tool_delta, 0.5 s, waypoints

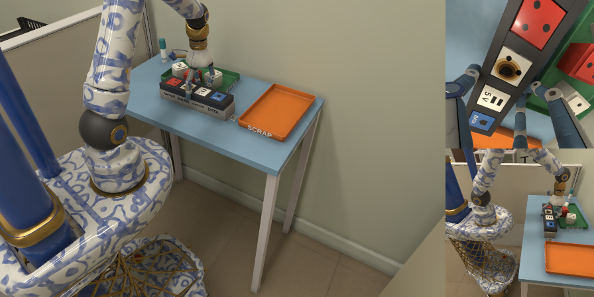R -80 587 979, 0 100 1, 52 -1 86, 56, tips 0 -78 146, 12 9 148, -12 9 148. Base. Camera 1527, 0 67 74, 100 0 0

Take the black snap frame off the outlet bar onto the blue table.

R500497500500500500479t500540499i469480476m527482479
